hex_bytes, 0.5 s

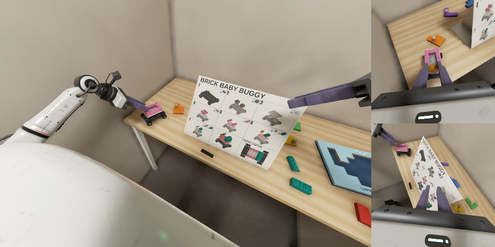R 312 216 276, -30 77 57, 88 0 47, 23. L -220 431 507, 52 75 41, 62 0 -79, 31. Base. Head 27 48. Camera 539, 0 74 67, 100 0 0

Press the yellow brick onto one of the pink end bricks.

800800800800800800D147F681A80D800800800FFB800800800800800
